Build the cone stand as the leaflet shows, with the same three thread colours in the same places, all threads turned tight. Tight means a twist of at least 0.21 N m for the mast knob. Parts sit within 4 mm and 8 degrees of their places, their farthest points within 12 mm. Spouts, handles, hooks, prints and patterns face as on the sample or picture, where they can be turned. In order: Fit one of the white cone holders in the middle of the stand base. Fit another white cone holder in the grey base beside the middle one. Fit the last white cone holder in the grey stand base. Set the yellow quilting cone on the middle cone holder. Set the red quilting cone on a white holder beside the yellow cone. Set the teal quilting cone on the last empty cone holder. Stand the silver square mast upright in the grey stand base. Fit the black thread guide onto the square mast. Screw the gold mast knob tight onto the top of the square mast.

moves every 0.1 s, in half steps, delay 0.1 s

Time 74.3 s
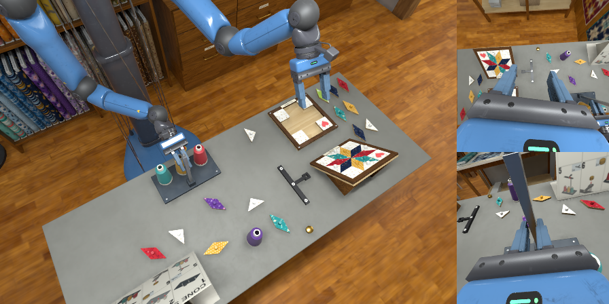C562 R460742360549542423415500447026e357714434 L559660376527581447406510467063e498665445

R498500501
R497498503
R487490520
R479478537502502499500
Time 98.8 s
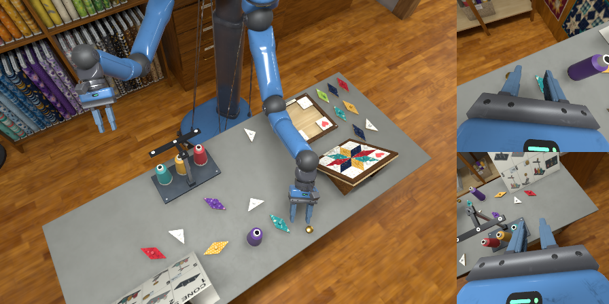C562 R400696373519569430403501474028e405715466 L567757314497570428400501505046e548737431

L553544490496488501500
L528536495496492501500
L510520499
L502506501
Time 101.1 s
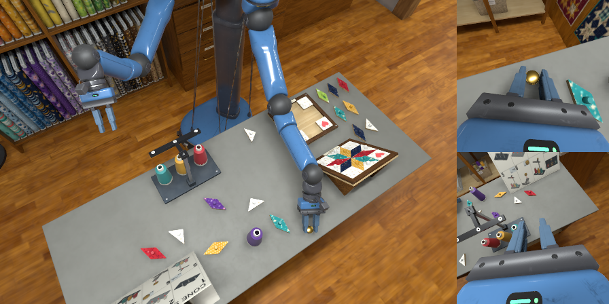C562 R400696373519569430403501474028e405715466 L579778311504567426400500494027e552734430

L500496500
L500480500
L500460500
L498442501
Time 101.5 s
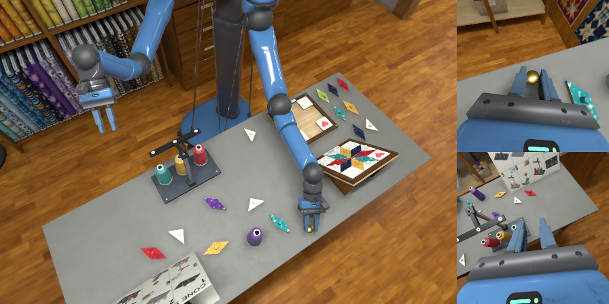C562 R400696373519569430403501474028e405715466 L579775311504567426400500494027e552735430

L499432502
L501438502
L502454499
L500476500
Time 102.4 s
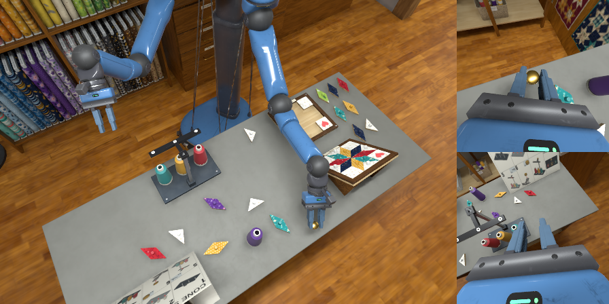C562 R400696373519569430403501474028e405715466 L579760311504567426400500494027e552733429

R500486500e502486499 L500484500e500486500
R500474500e502476499 L501474502e500474500
R501466502e502468501 L499466502e500466500
R501460504e502462499 L499458502e500462500
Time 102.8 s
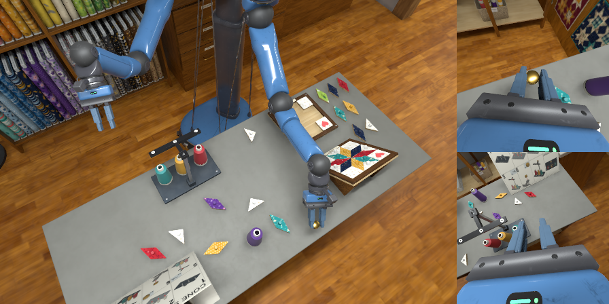C562 R400692373519569430403501474028e405711466 L579756311504567426400500494027e552730429

R499450502e501454498 L501450502e499458498
R498448501e499452498 L501448502e501456498
R500452500e501454498 L500452500e500456500
R501458502e502460499 L500458500e500458500
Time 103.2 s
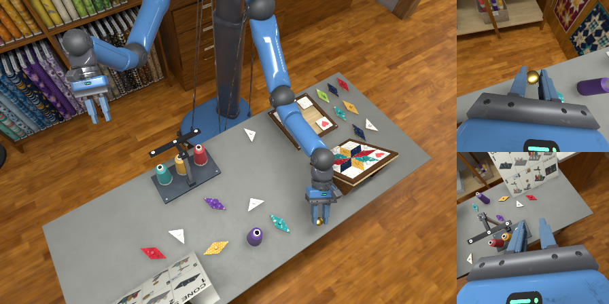C562 R400681373519569430403501474028e405702465 L579745311504567426400500494027e552721429

R501458502e502460499 L500458500e500460500
R500460500e502462499 L501460502e500462500
R500460500e502462499 L501460502e500462500
R501462502e502462499 L501462502e500462500
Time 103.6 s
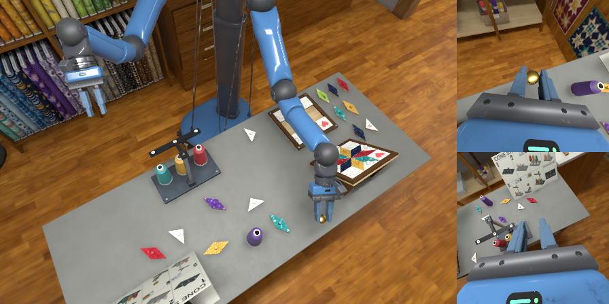C562 R400672373519569430403501474028e405692465 L579736311504567426400500494027e552712429

R499462502e502462499 L500460500e500460500
R498460501e500460500 L498458501e500460500
R500460500e502462499 L498460501e500460500
R501458502e502460499 L501460502e500460500
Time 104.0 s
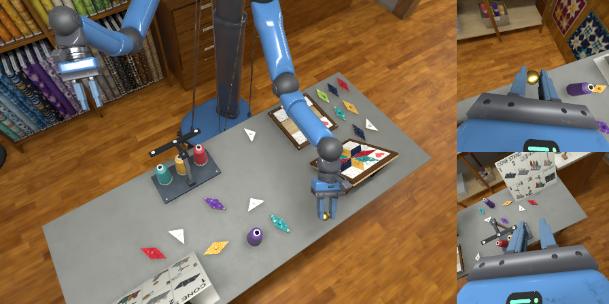C562 R400664373519569430403501474028e405684465 L579728311504567426400500494027e552703429

R501458502e502460499 L501458502e500460500
R501460502e502462499 L501460502e500460500
R501458502e502460499 L500458500e500460500
R498462501e502462499 L500460500e500460500
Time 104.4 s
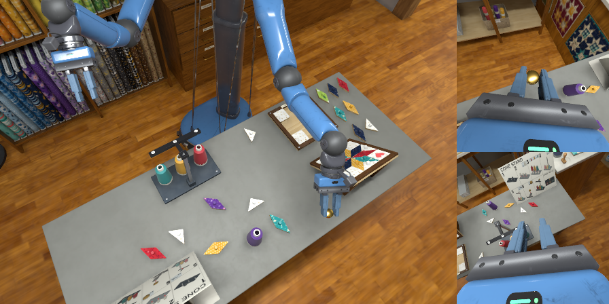C562 R400654373519569430403501474028e405673465 L579718311504567426400500494027e552692429

R498462501e502462499 L500460500e500460500
R500460500e502462499 L499460502e500462500
R501458502e502462499 L499458502e500462500
R501460502e502462499 L501460502e500460500
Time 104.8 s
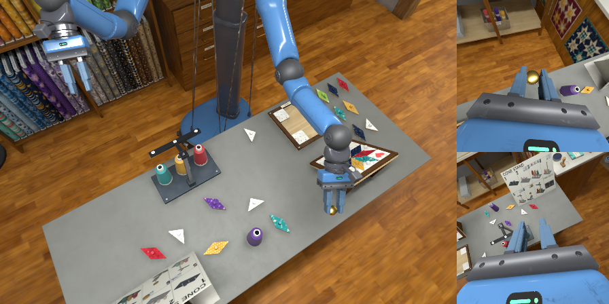C562 R400645373519569430403501474028e405664465 L579709311504567426400500494027e552683429

R501462502e502462501 L500462500e500458500
R501468502e503468503 L500466500e500460500
R500476500e503476503 L500474500e501470502
R498488501 L501486502e501484502
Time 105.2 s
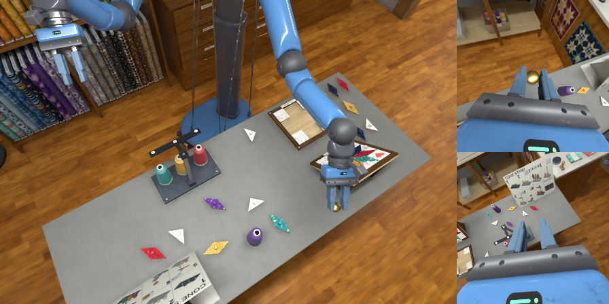C562 R400638373519569430403501474028e405658465 L579702311504567426400500494027e552677429

hold
L500498500
hold
hold
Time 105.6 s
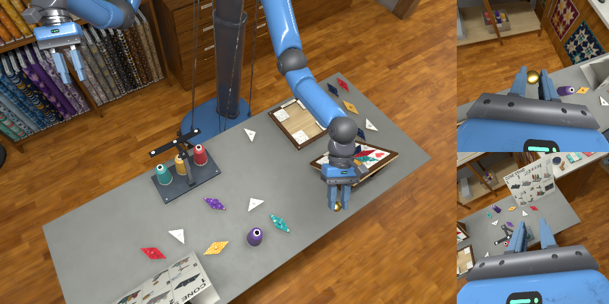C562 R400638373519569430403501474028e405656466 L579702311504567426400500494027e552675429

hold
L477496513500506500500
R501498502 L451496524500512500500
L428500534500516500500
L413498538500518500500
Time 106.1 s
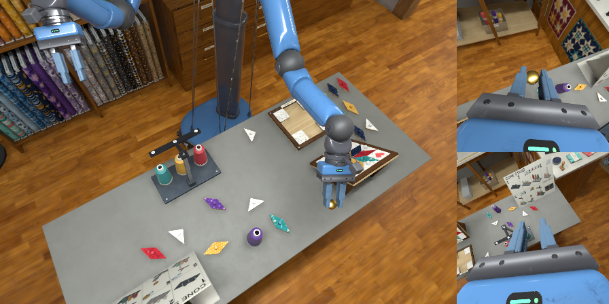C562 R400638373519569430403501474028e405656466 L574702313501567426400500499027e550678432

L406498542500520500500
L404498543500522500500
L402500543500522500500
L404500543500522500500
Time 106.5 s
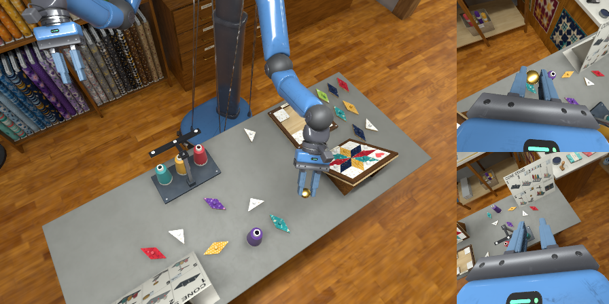C562 R400638373519569430403501474028e405656466 L552701323489567426401500515027e541691441

L404500545501522502500
L403498545501524502500
L402498543500524500500
L404498543500522500500
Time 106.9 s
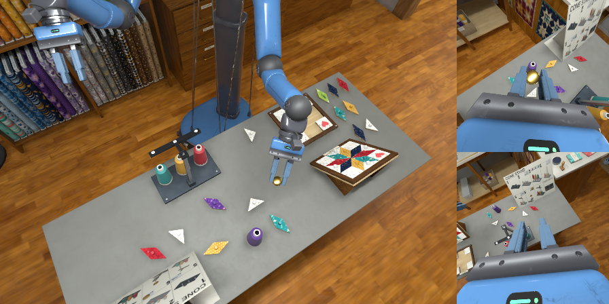C562 R400638373519569430403501474028e405656466 L533702332478567429405500530027e536696446

L403500545500522500500
L403500545501522502500
L404498545501522502500
L406498544500522500500
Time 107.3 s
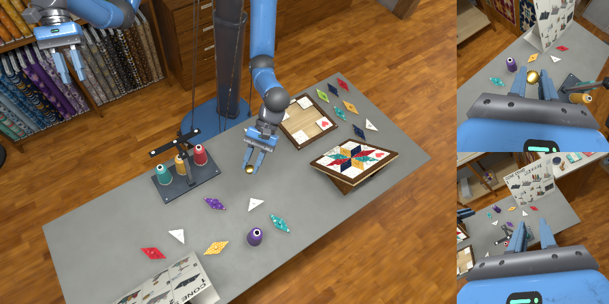C562 R400638373519569430403501474028e405656466 L512702342466567434411500545027e529701451

L405500547500522500500
L405498547500522500500
L404498545500522500500
L406498544501520502500
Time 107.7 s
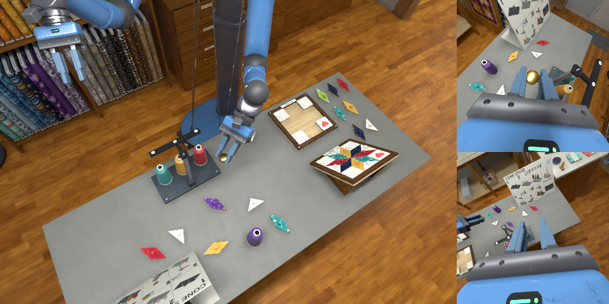C562 R400638373519569430403501474028e405656466 L491702353456567440419500559027e523703456

L412500543501520502500
L418502541500520500500
L436504532500516500500
L456506522500510500500
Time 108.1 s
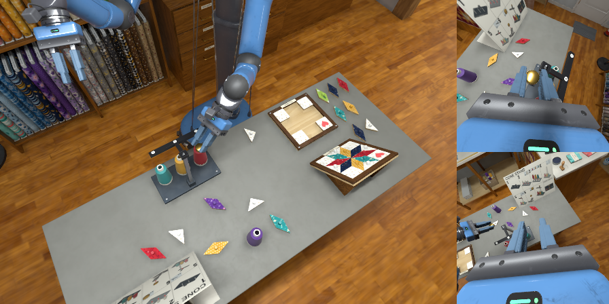C562 R400638373519569430403501474028e405656466 L469702363447567448431500572027e517705459

L478504512
hold
hold
hold
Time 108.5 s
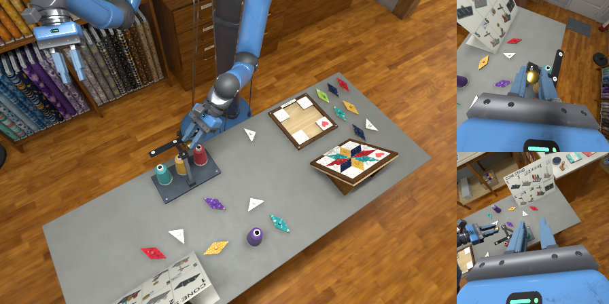C562 R400638373519569430403501474028e405656466 L465703365445567450433500574027e516705460

hold
hold
L495498497
L490498492
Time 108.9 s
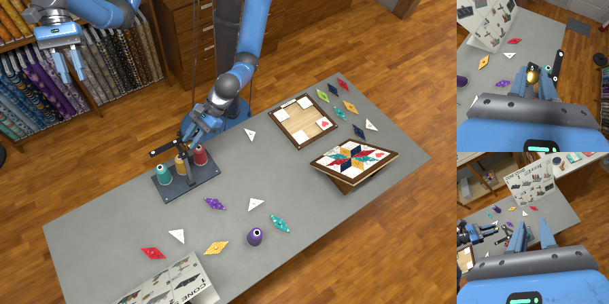C562 R400638373519569430403501474028e405656466 L465703365445567450433500574027e516705460

L489500489
L489500489
L489500489
L489500489499500502500
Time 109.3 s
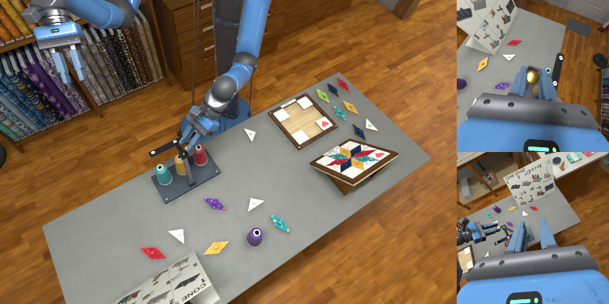C562 R400638373519569430403501474028e405656466 L462703362445567450433500574027e514704458

L487502489
L487502489
L492506492
L495508495
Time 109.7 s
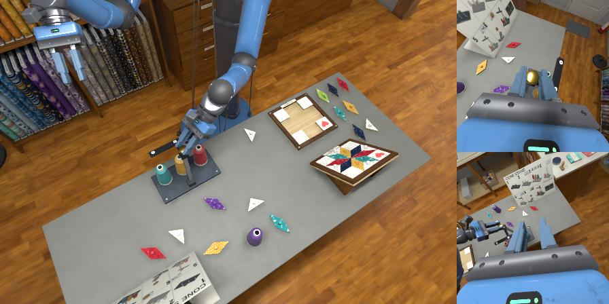C562 R400638373519569430403501474028e405656466 L459704360444566450433500574027e514703457

L497510497
L500512500
L502510501
L502508501
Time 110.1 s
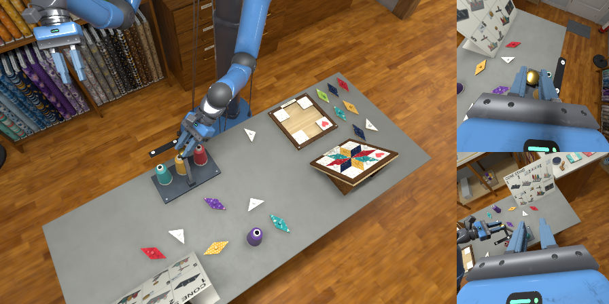C562 R400638373519569430403501474028e405656466 L459707359444566450433500574027e514703457

L501506502
L501506502
hold
hold
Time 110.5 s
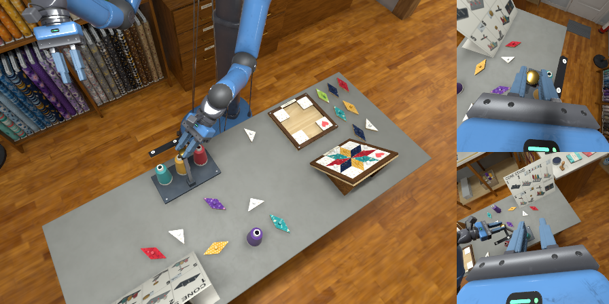C562 R400638373519569430403501474028e405656466 L459708359444566450433500574027e514703458

hold
L500500500500500500511
hold
hold
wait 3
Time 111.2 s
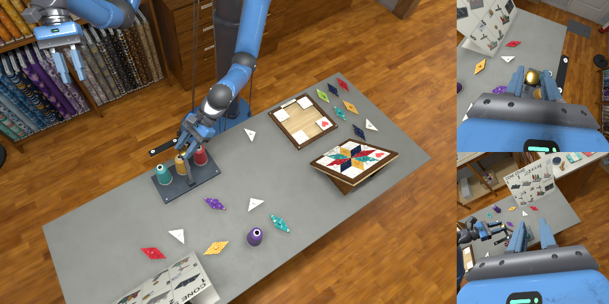C562 R400638373519569430403501474028e405656466 L459708359444566450433500574038e514703458

L500498500507500494500
L500498500516500483500
L498498501522500475500
L498500499524500473500
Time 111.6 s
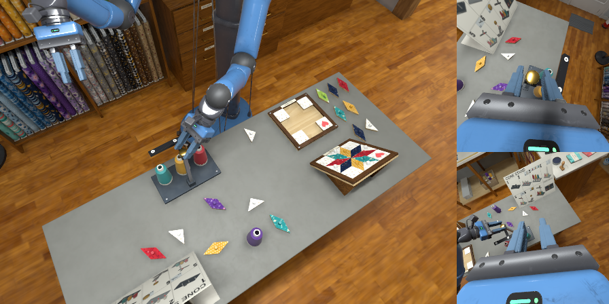C562 R400638373519569430403501474028e405656466 L459708359448572454433499574038e512701454

L498502499526500472500
L499502498526500472500
L500502500526500472500
L501502504526500472500
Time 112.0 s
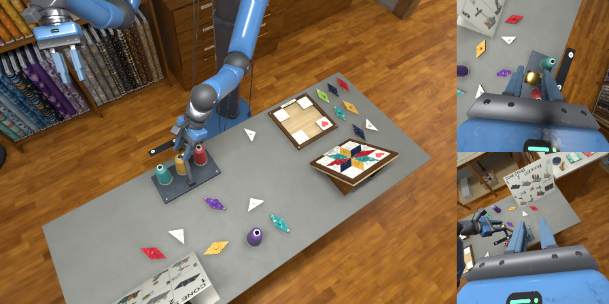C562 R400638373519569430403501474028e405656466 L459709359466589469433500574038e505692444

L504502505524500473500
L504502505524500473500
L506504507526500472500
L508504506526500472500
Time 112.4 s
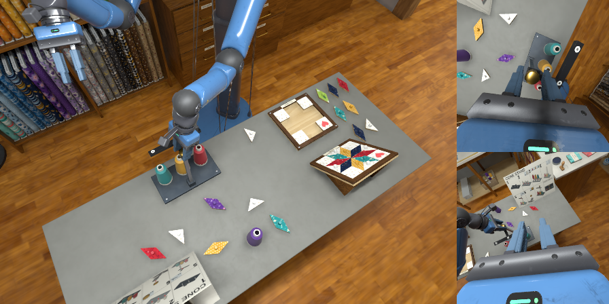C562 R400638373519569430403501474028e405656466 L459709360486598487433500574038e498680436

L505502505519500480500
L503498503508500492500
hold
hold
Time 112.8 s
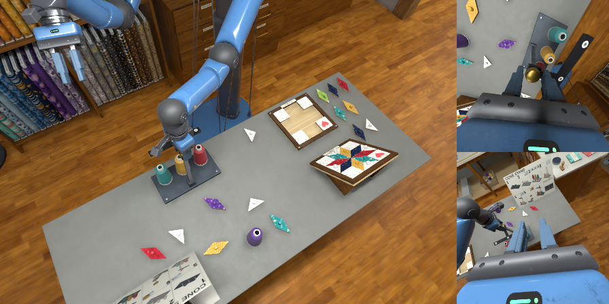C562 R400638373519569430403501474028e405656466 L460710360500600501433500574038e494670431

hold
L500500500
L500500500500500500462
hold
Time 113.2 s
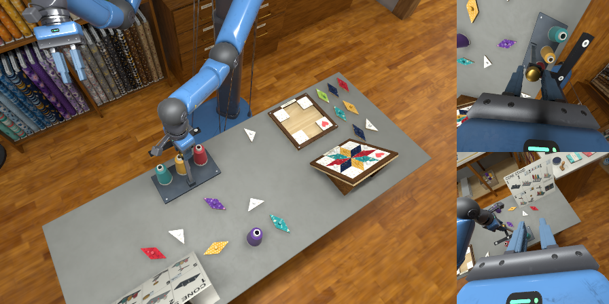C562 R400638373519569430403501474028e405656466 L460710361500600500433500574038e494670431

hold
L500500500
hold
hold
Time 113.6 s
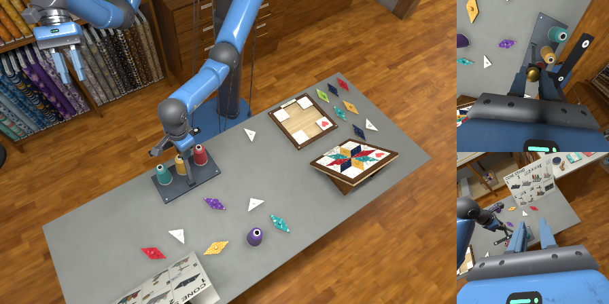C562 R400638373519569430403501474028e405656466 L460710360500600500433500574027e494670430

L498498501500508500500
L498498501500524500500
L498498501500550500500
L498498501500578500500
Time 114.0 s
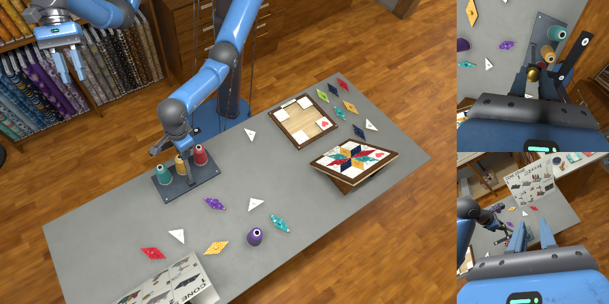C562 R400638373519569430403501474028e405656466 L460710360500600500443500582027e494670430

L498498501500596500500
L500498500501602502500
L501498502501604502500
L501498502501604502500
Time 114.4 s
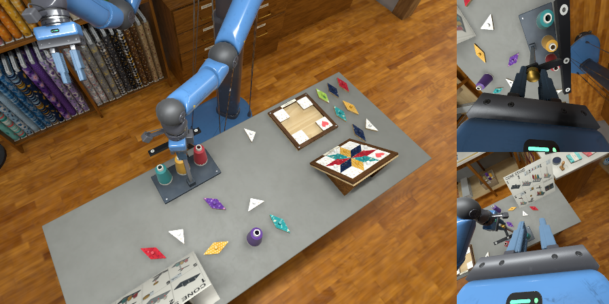C562 R400638373519569430403501474028e405656466 L460710360500600500512500599027e494670431

L501498502500604500500
L500498500500604500500
L500498500500604500500
L501498502500602500500
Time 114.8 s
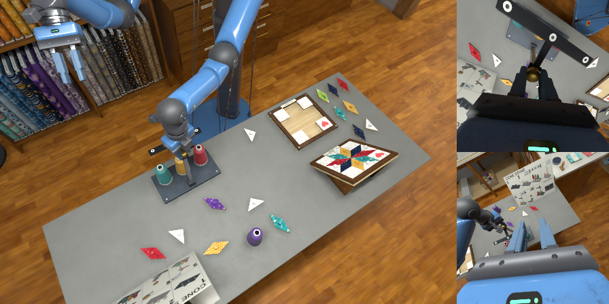C562 R400638373519569430403501474028e405656466 L460710360500600500580500561027e494670430

L501498502500602500500
L500498500500604500500
L500498500500604500500
L501498502500604500500
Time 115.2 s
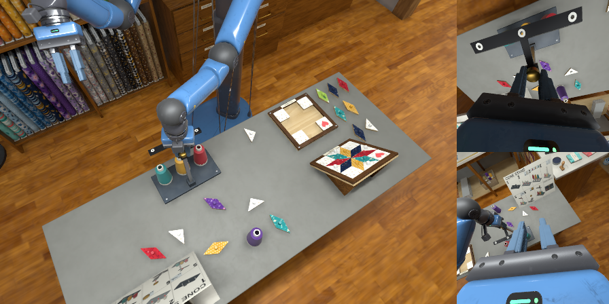C562 R400638373519569430403501474028e405656466 L460710360500600500599500487027e494670430

L501498502500604500500
L500498500500604500500
L500498500500602500500
L501498502500604500500
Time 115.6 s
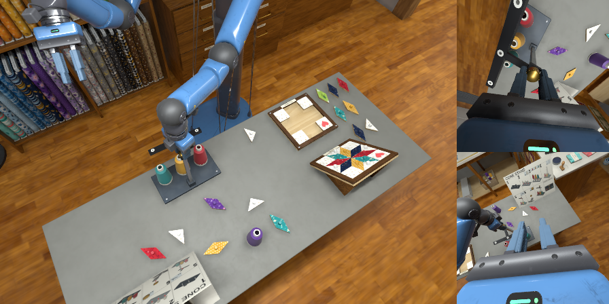C562 R400638373519569430403501474028e405656466 L460710360500600500560500420027e494670430

L501498502500604500500
L501498502500604500500
L501498502500604500500
L501498502500602500500
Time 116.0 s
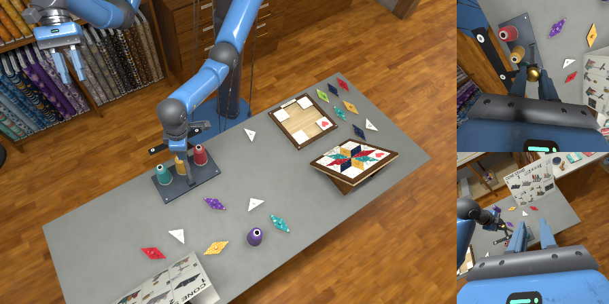C562 R400638373519569430403501474028e405656466 L460710360500600500495500400027e494670431

L500498500500602500500
L500498500500604500500
L501498502500604500500
L501498502500604500500
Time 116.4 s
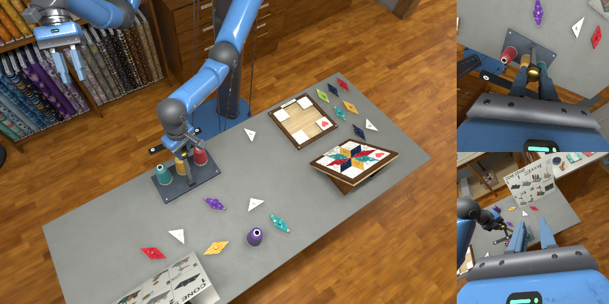C562 R400638373519569430403501474028e405656466 L460710360500600500420500441027e494670431

L501498502500604500500
L500498500500604500500
L500498500500580500500
L501498502500538500500
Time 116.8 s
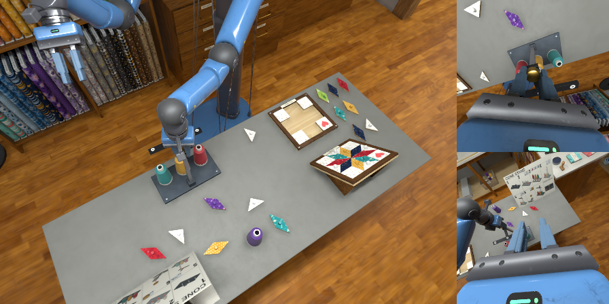C562 R400638373519569430403501474028e405656466 L460710360500600500400500506027e494670431

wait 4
L501496502
hold
hold
L501496502500500500510
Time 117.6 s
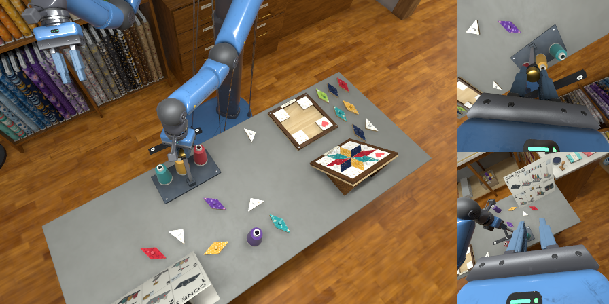C562 R400638373519569430403501474028e405656466 L460710360500600500403500522027e494670431

L501496502500500500509
hold
hold
hold
hold
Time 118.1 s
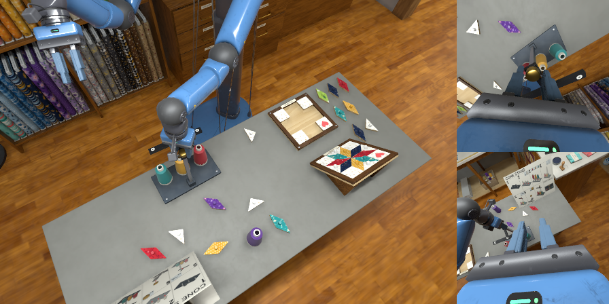C562 R400638373519569430403501474028e405656466 L460710361500600500403500522036e494670431

L500500500500476500500
L500500500500432500500
L500498500500400500500
L501498502500392500500
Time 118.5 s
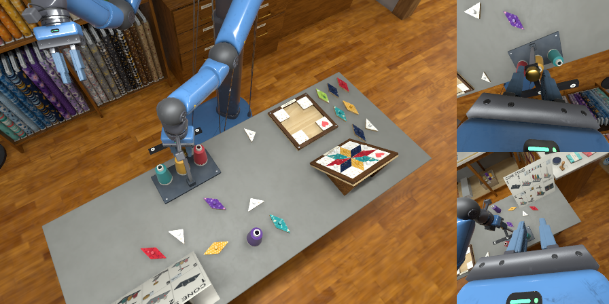C562 R400638373519569430403501474028e405656466 L460710360500600500401500488036e494670431

L501500502500390500500
L501500502500390500500
L501498502500392500500
L500498500500392500500
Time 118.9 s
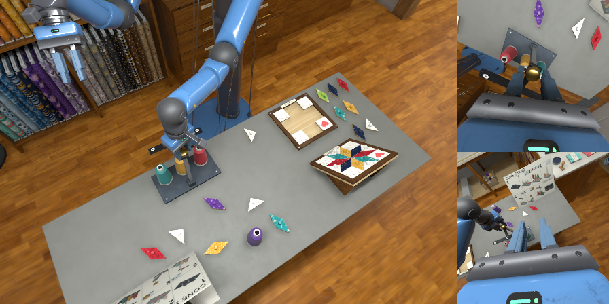C562 R400638373519569430403501474028e405656466 L460710361500600500442500418036e494670431

L500500500500390500500
L500500500500390500500
L501500502500392500500
L501498502500392500500
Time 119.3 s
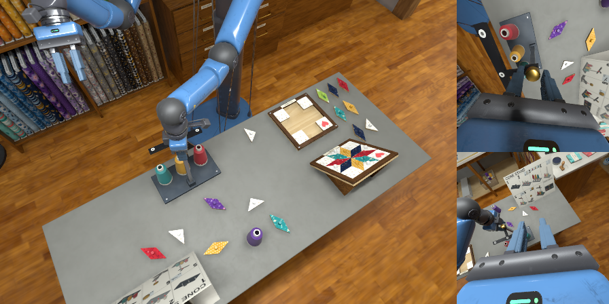C562 R400638373519569430403501474028e405656466 L460710361500600500522500402036e494670431

L500498500500390500500
L500498500500390500500
L501500502500392500500
L501500502500392500500
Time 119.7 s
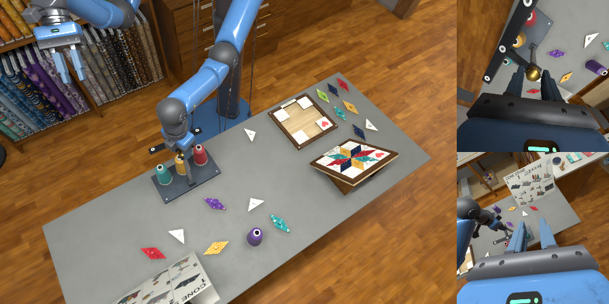C562 R400638373519569430403501474028e405656466 L460710361500600500591500459036e494670431

L500500500500390500500
L500498500500390500500
L500498500500392500500
L500498500498392501500
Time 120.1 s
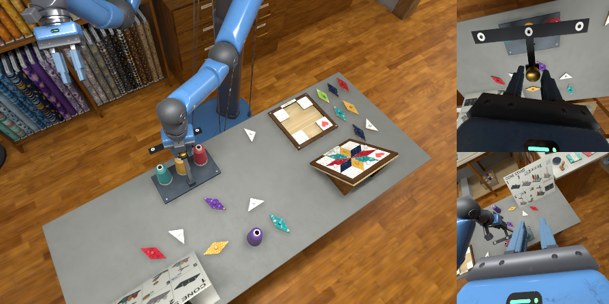C562 R400638373519569430403501474028e405656466 L460710361500600501592499540036e493669430

L501498502498390501500
L501500502500390500500
L500500500500390500500
L500500500500392500500
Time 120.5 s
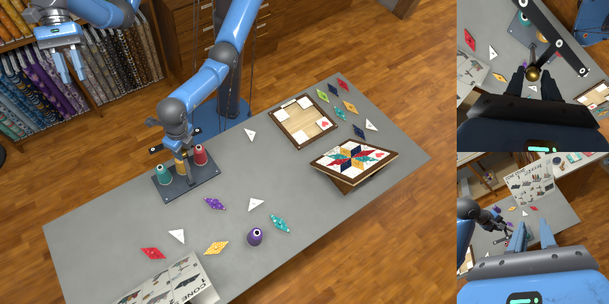C562 R400638373519569430403501474028e405656466 L460710361500600500541500591036e494670431

L501498502500392500500
L501498502500390500500
L500500500500390500500
L500500500500392500500
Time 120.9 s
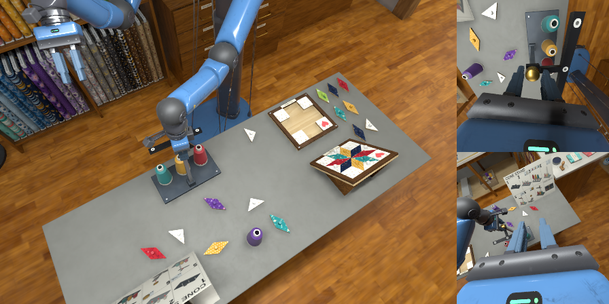C562 R400638373519569430403501474028e405656466 L460710361500600500460500592036e494670431

L502498499500416500500
L500498500500460500500
hold
L501500502
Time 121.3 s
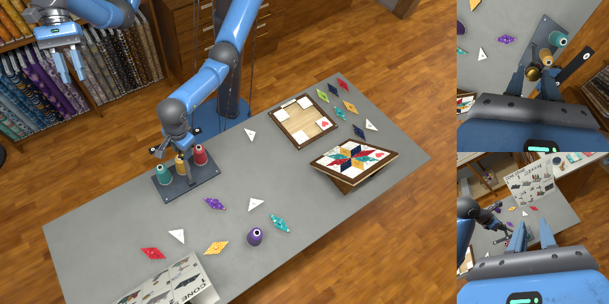C562 R400638373519569430403501474028e405656466 L460710360500600501422500562036e494669430

hold
hold
hold
L500498500500500500464
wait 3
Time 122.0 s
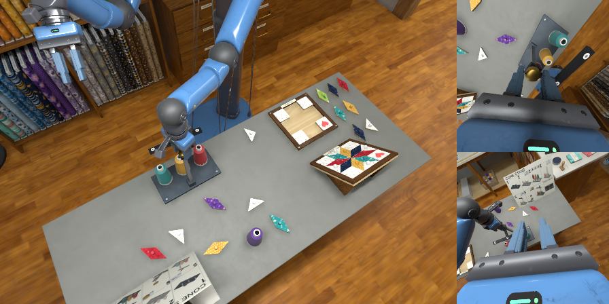C562 R400638373519569430403501474028e405656466 L460710360500600501422500562036e494669430

hold
hold
L501500502500506500500
L501500502500546500500
